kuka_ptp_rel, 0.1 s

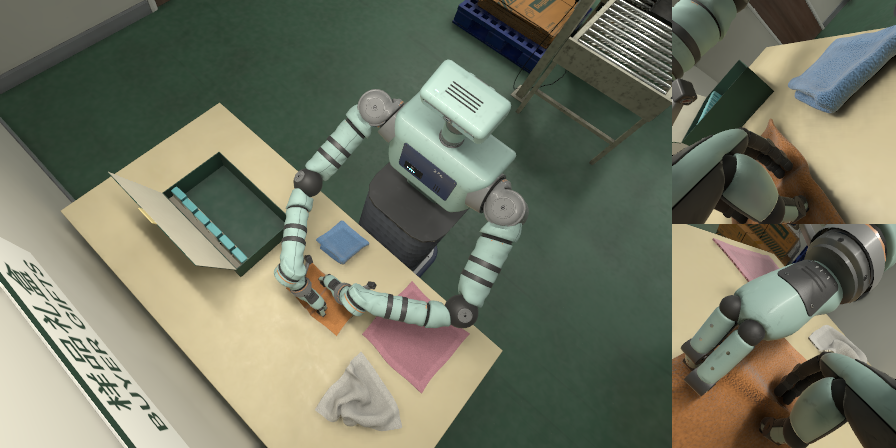R joints 64 18 -44 57 104 -80 -34, 556 3 17, 0 0 -100, 0 100 0, 26, tips 13 21 104, 18 59 105, 3 60 105. L joints 62 33 -61 84 103 -66 -21, 480 2 18, -1 -1 -100, 0 100 -1, 30, tips 13 -19 104, 18 -62 105, 4 -63 105. Torso joints 238. Base. Camera 767 166 1257, -34 -23 -91, -69 72 7

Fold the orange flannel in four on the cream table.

R: GRIP(36.0)
R: SET_thumb({thumb_x 0.0, thumb_y -1.1, thumb_z -0.3})
R: SET_middle({middle_x 0.0, middle_y 1.1, middle_z -0.5})
L: PTP_REL {A1 0.00, A2 -0.03, A3 0.00, A4 -0.05, A5 0.00, A6 0.00, A7 -0.03}
L: GRIP(35.3)
